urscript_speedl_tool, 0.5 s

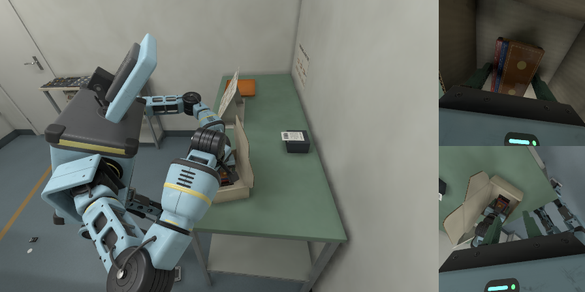R -49 515 473, 2 93 37, -61 30 -73, 45. L -43 787 696, 0 100 0, 99 0 14, 85. Base. Camera 802, -5 64 76, 100 8 0

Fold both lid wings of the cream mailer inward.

speedl(in_tool([0.053, -0.006, 0.022, 0.26, -0.05, 0.57]), a=5) # right
rq_move(151) # right
speedl(in_tool([0.015, -0.009, -0.175, -0.03, -0.02, -0.04]), a=5) # left
rq_move(58) # left
set_base([0.000, 0.000, 0.000])
